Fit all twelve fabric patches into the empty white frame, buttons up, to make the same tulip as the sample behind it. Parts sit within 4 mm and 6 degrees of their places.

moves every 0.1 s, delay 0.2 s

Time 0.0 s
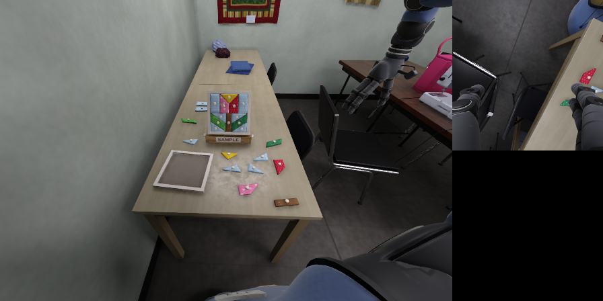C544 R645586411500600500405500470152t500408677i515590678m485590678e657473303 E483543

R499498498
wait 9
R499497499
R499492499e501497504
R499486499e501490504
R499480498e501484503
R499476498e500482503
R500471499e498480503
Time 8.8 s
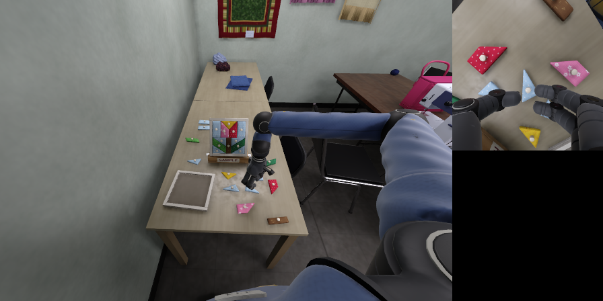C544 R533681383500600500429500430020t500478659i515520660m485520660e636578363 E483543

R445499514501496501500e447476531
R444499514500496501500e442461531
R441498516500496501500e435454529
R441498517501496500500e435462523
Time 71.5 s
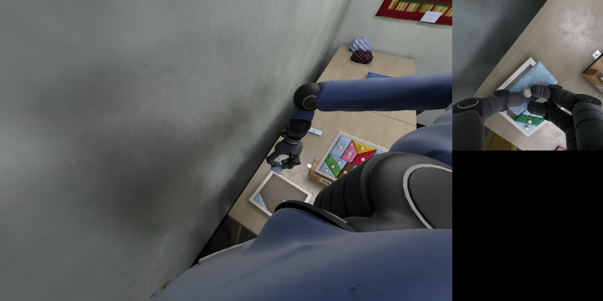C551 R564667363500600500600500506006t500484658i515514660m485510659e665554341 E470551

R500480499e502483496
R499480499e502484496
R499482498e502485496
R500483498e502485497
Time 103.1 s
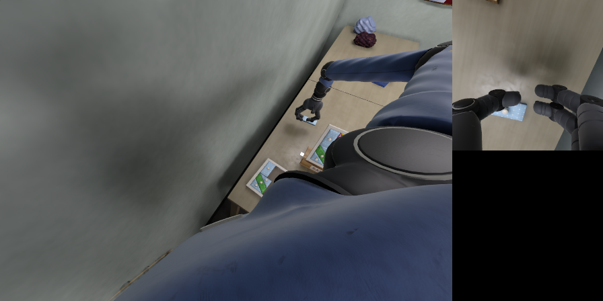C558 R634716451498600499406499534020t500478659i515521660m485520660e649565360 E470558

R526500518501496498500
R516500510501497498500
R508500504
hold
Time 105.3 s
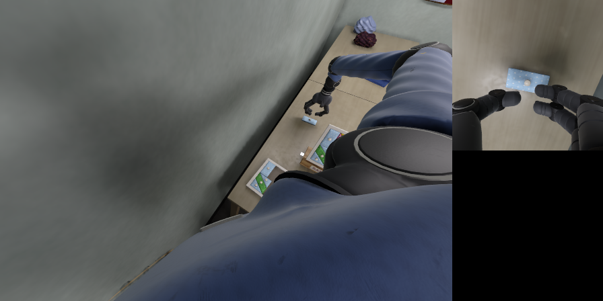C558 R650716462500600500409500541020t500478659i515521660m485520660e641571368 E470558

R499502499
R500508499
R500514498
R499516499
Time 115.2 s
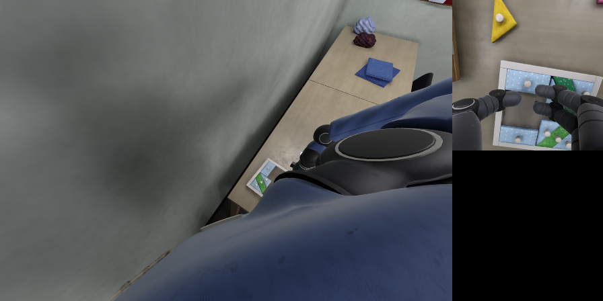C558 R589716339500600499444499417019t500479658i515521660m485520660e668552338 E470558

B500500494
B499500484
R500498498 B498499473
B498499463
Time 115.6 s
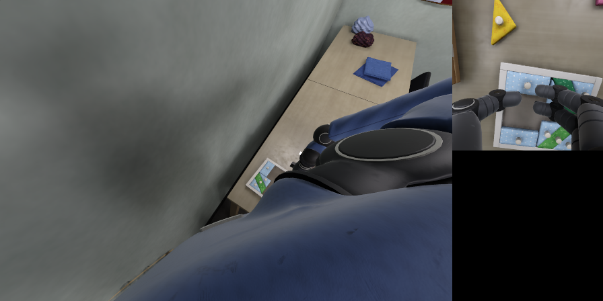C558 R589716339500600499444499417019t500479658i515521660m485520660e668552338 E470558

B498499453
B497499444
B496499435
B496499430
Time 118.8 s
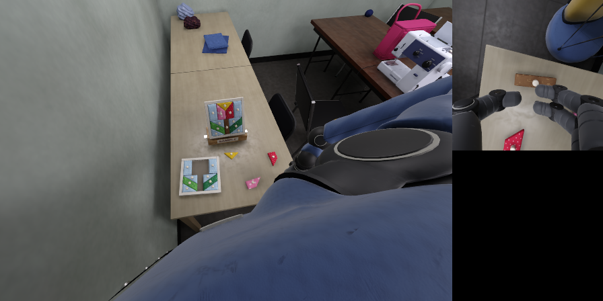C558 R582716336500600500405500469020t500479658i515521660m485520660e666556340 E470558

R494500497500519500500
R496500498500513500500
R498500498500508500500
hold
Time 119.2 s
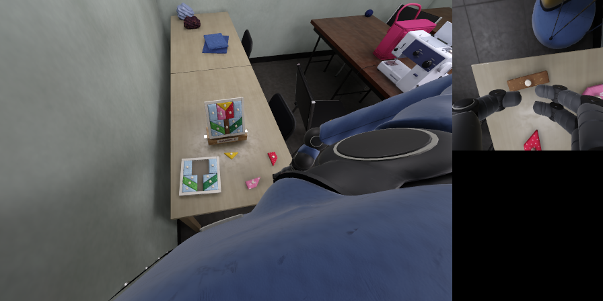C558 R579716335500600500400500503020t500479658i515521660m485520660e665559343 E470558

hold
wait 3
R500499498
hold
hold
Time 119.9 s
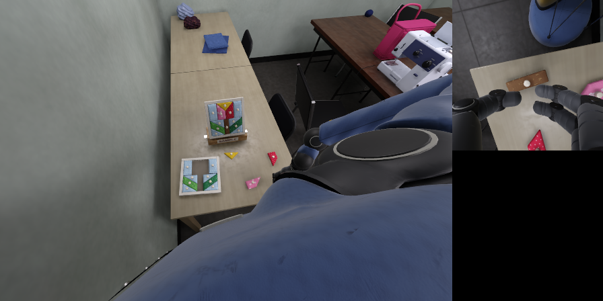C558 R579716335500600500400500508020t500479658i515521660m485520660e664559343 E470558

hold
R500503499
R500509500
R500514500
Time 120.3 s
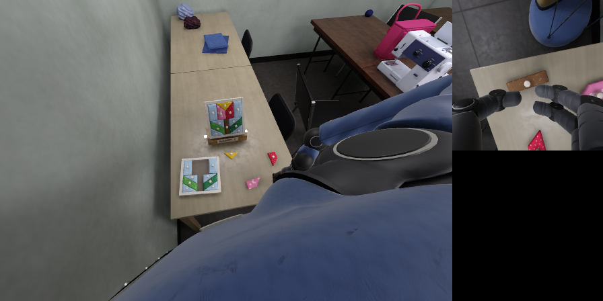C558 R579717335500600500400500508020t500479658i515521660m485520660e664559343 E470558

R499516500
R500517500
R499515499
R499511499
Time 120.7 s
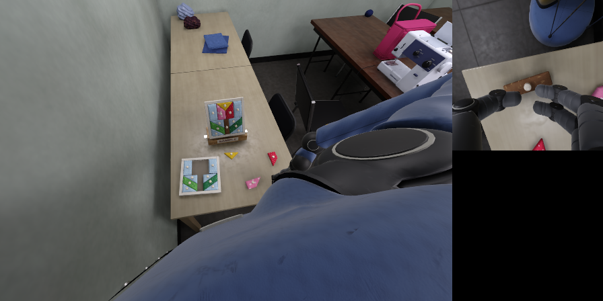C558 R579724335500600500400500508020t500479658i515521660m485520660e663563345 E470558

R500507499
R500503498
hold
hold
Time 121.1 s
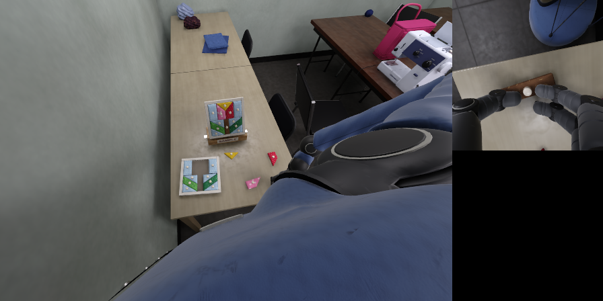C558 R579729335500600500400500508020t500479658i515521660m485520660e661567347 E470558

Rt500506500i500495500m500495500
hold
hold
Rt500503500i500495500m500495500
Rt500503500i500495500m500495500
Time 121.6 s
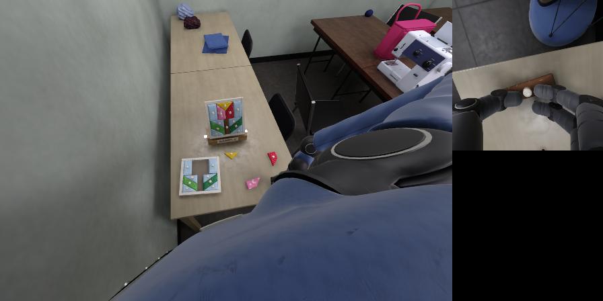C558 R579729335500600500400500508013t500483658i515518660m485517660e661567347 E470558

Rt500498500i500500501m500495500
Rt500497500i500501500m500495500
Rm500495500
Rt500501500i500498500m500500499
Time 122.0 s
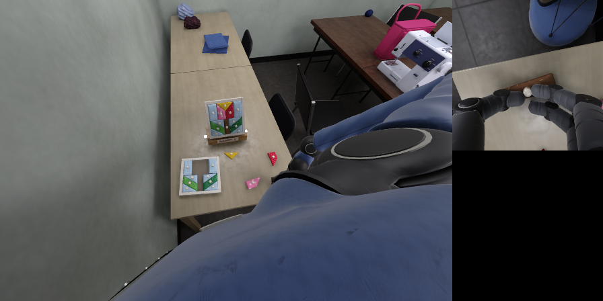C558 R579729335500600500400500508007t500484659i515515660m485512660e661567347 E470558

Rt500503499i500498499m500501499
Ri500497499
hold
hold
R500493499
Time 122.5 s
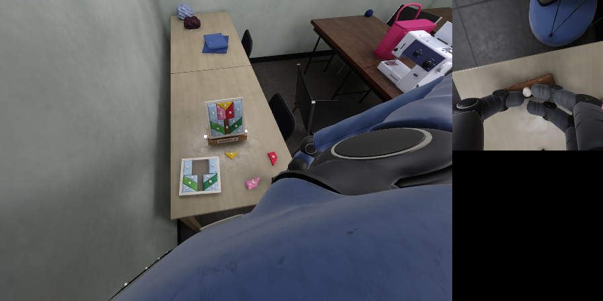C558 R579729335500600500400500508006t500484658i515514660m485510659e661567347 E470558

R499486499
R494477499
R485471500500499500500
R467475500500493500500
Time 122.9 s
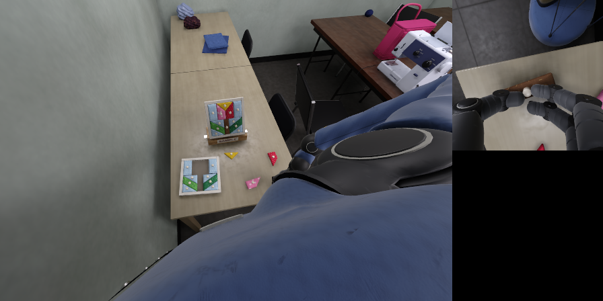C558 R579725335500600500400500508006t500484658i515514660m485510659e662565346 E470558

R450484501500487499500e475526529
R441492502500483499500e462536540
R437497504500481499500
R437500502500480499500
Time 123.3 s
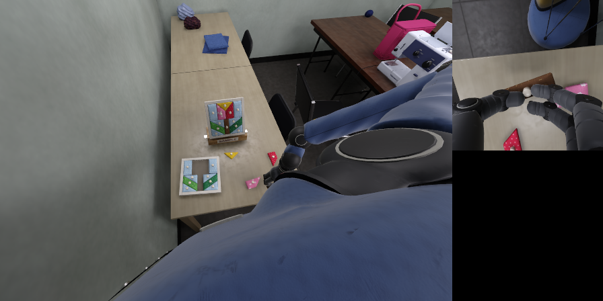C558 R562716336500600500400500495006t500484658i515514660m485510659e657569352 E470558

R438499502500480499500
R439499501500480499500
R438499501500481500500e437527536
R438499502500481500500
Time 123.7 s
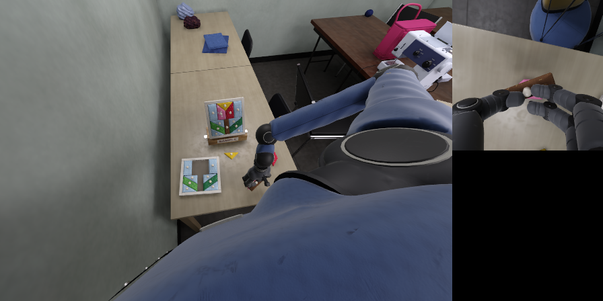C558 R535716337500600500406500465006t500484658i515514660m485510659e634587369 E470558

R438498503500480499500
R439499502500481499500
R439499502501481500500
R439499501501481500500e437511517
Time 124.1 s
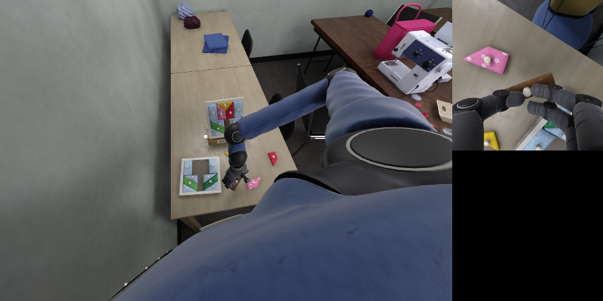C558 R508716338500600500421500438006t500484658i515514660m485510659e605599384 E470558

R440499501500481500500e437507514
R439498502500481500500e440506511
R442499502500482500500e444504507
R451502501500484500500e447491509
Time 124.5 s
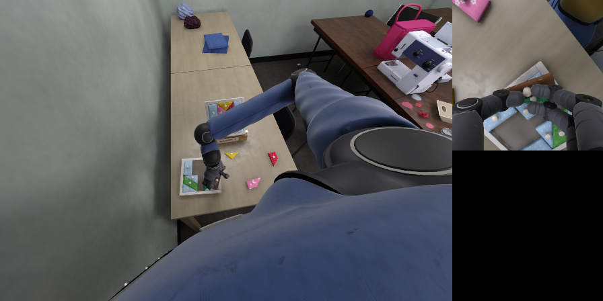C558 R482716339500600500443500418006t500484658i515514660m485510659e574605392 E470558

R462506500500487500500e454480511
R478508500501491501500e472483508
R492509499501495501500e489491504
R499505499500498501500
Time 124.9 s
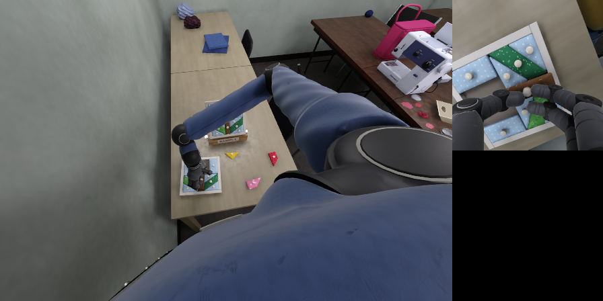C558 R462718340501600500463500407006t500484658i515514660m485510659e550602396 E470558

hold
hold
hold
R498502498
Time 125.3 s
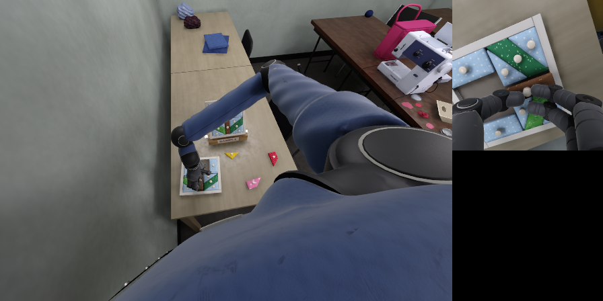C558 R461720340500600500466500406006t500484658i515514660m485510659e546599397 E470558

R498504498
R499506498
R500508499
R500508499
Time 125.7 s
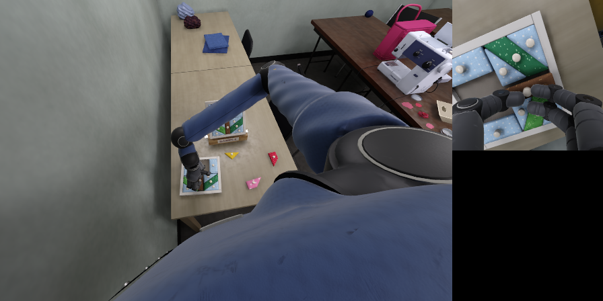C558 R461722340500600500466500406006t500484658i515514660m485510659e546600397 E470558

R500507499
R500505498
R499503498
R499501498
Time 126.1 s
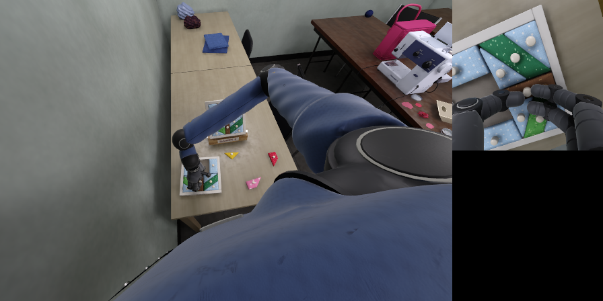C558 R461726340500600500466500406006t500484658i515514660m485510659e546603396 E470558

R500500497
hold
hold
Ri500499500
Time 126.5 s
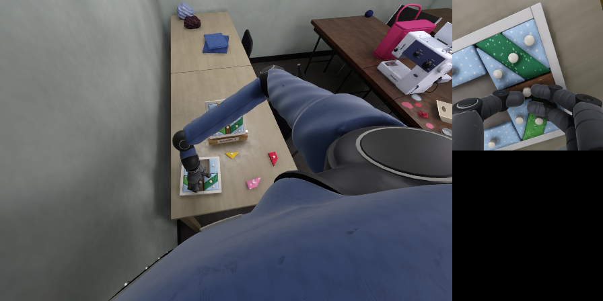C558 R461727339500600500466500406006t500484658i515514660m485510659e546604395 E470558

Rt500501500
Rt500499500i500501500m500501500
Rt500497500i500502500m500503500
Rt500496500i500504500m500504500
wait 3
Rt500499500i500501500
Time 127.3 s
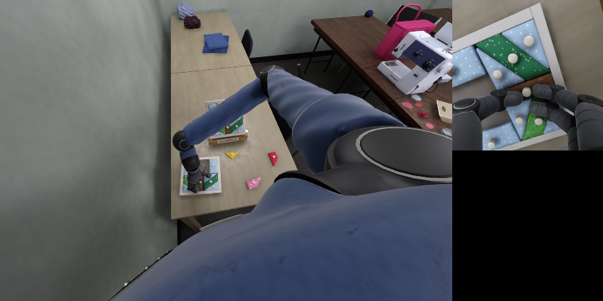C558 R461727339500600500466500406013t500480658i515518660m485514659e546604395 E470558

Ri500501500
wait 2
R500494499t500498500i500504500m500506500
R501487499i500505501m500506501
R506479499500499500500i500502501
R514474498500497500500e507471511
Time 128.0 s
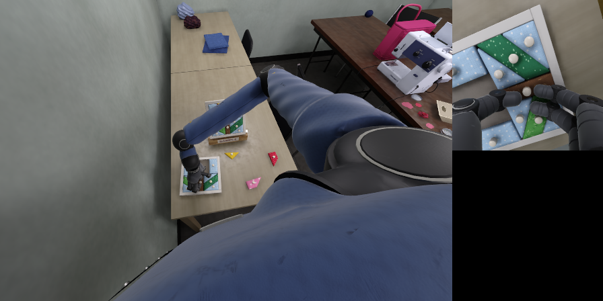C558 R461725339500600500466500406017t500478658i515520660m485516659e546603395 E470558

R531479498500493500500i500499500e516464512
R546488499500488499500t500500501m500501500e539475508
R552494499499485499500e551489500
R553497499500483500500e560497494
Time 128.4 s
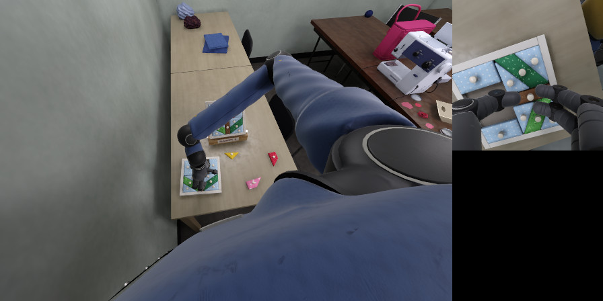C558 R471716339500600501474500404021t500477658i515521660m485520660e550593399 E470558

R553499498500483500500e563498491
R555500497500483499500e563493490
R555499498500482499500
R554499499500482500500
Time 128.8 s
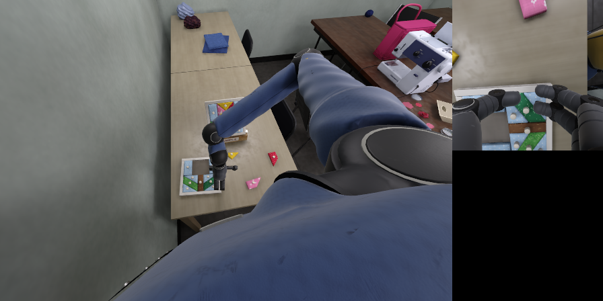C558 R495716339500600500499500400021t500477659i515521660m485520660e574590398 E470558

R554499498500483500500
R554499498500483500500e566483475
R547499499500485500500
R538499498499488500500
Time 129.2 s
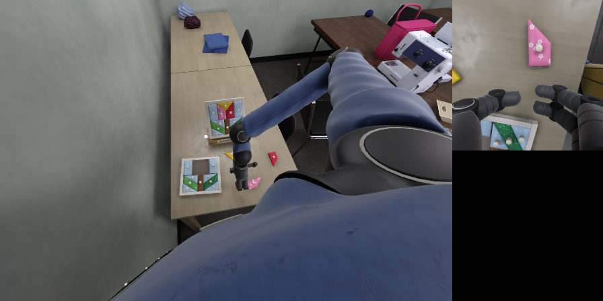C558 R519716339500600500526501404021t500478659i515521660m485520660e602585390 E470558

R526500498500491500500
R516501499500494500500
R507500500
hold
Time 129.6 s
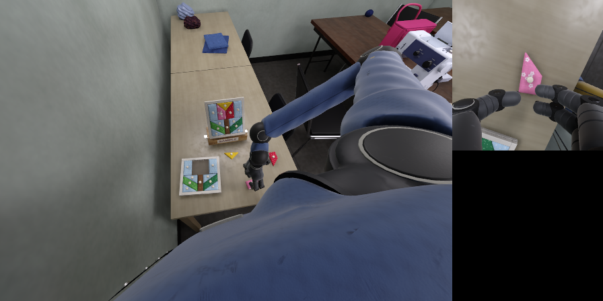C558 R534716339499600500543500410021t500478659i515521660m485520660e622579381 E470558

hold
hold
R500504498
R500509497
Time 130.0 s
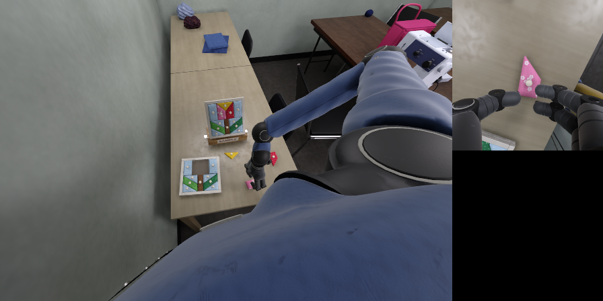C558 R535716340500600500544500410021t500478659i515521660m485520660e625578380 E470558

R500513497
R500516498
R500517499e497506499
R500515498
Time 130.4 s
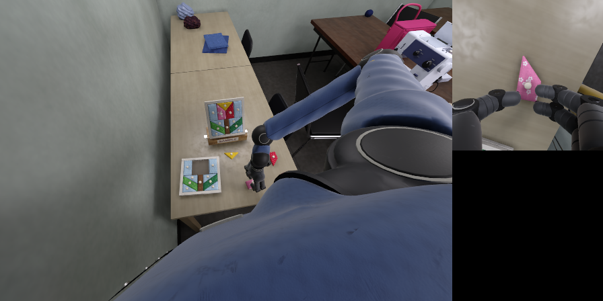C558 R536721339500600500544500410021t500478659i515521660m485520660e624581380 E470558

R500511498
R500507498
R499503499
hold
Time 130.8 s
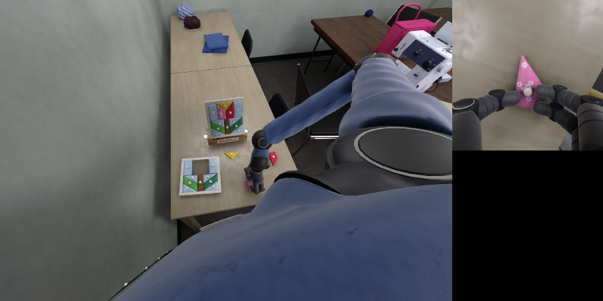C558 R536728339500600500544500410021t500478659i515521660m485520660e622584380 E470558

hold
Rt500504500i500496500m500496500
Rt500505500i500495500m500495500
hold
Rt500504500i500495500m500495500
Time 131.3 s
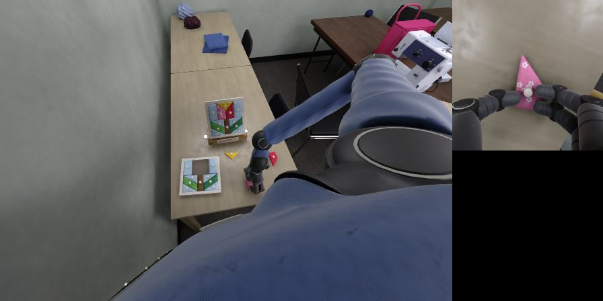C558 R536729339500600500544500410019t500478659i515520660m485520660e622585380 E470558

Rt500503500i500495500m500495500
Rt500503500i500500501m500495500
Rt500499500i500501500m500495500
Rt500498500m500495500
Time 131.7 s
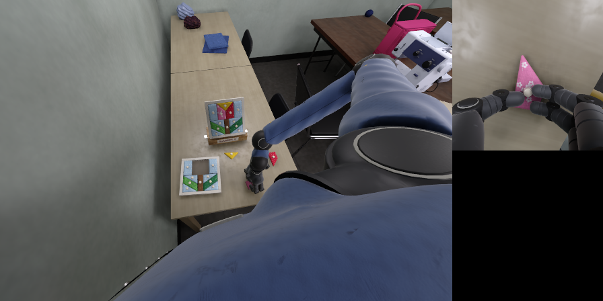C558 R536729339500600500544500410008t500484658i515515660m485514660e622585380 E470558

Rt500499500i500499500m500501500
Rt500502499i500498499m500500499
hold
hold
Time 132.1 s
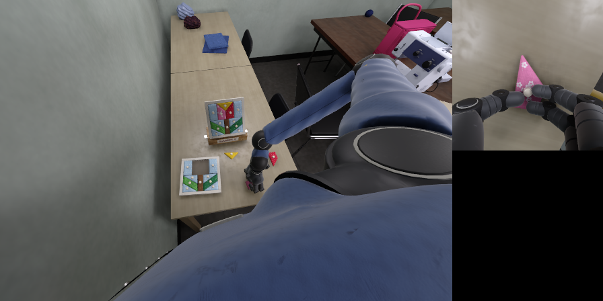C558 R536729339500600500544500410007t500483658i515516660m485510660e622585380 E470558

R500494499i500498500
R499487499
R495478499
R488471501500498499500
R473474506500491499500
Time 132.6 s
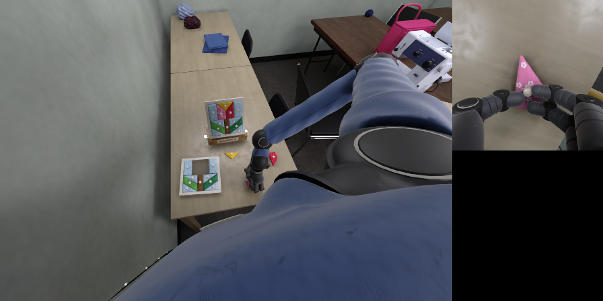C558 R536726339499600500544500410006t500484658i515515660m485510659e622583380 E470558

R456483510500484500500e457498525
R447491512500479499500
R444496514501476499500
R444499513500475500500
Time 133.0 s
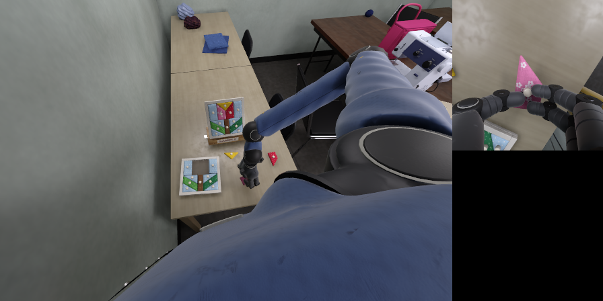C558 R524716342499600500555500416006t500484658i515515660m485510659e612581387 E470558

R445499512500474500500e444502518
R446498512501474500500e444499516
R445498512501475500500e447499513
R445498512500475500500e449498510
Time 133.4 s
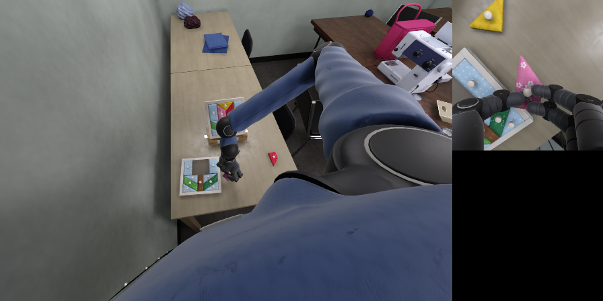C558 R500716348500600500583500443006t500484658i515515660m485510659e585583397 E470558

R445499512500475500500e450497508
R445499512500475500500e450498505
R448499512500476500500e454497503
R456502510500479501500e463498501
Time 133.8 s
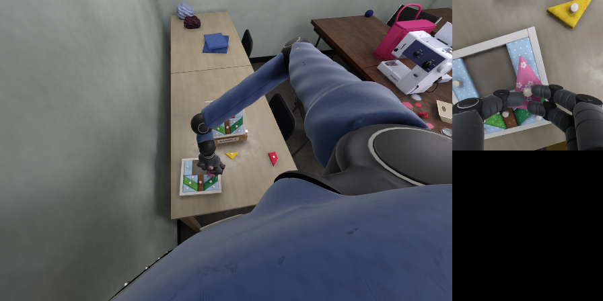C558 R476716353500600500598500480006t500484658i515515660m485510659e560582402 E470558

R466506507501483501500
R481509503501489501500
R494509500500494501500
R500505500500497501500
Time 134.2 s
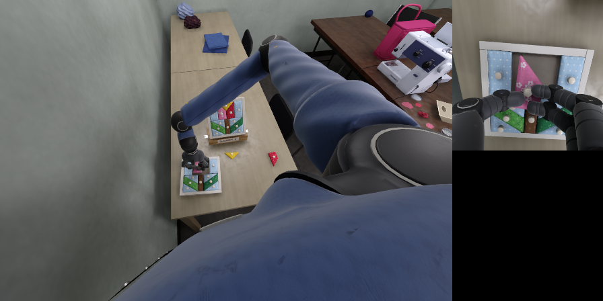C558 R457718358501600500599499512006t500484658i515515660m485510659e542581402 E470558

hold
hold
hold
R500501498
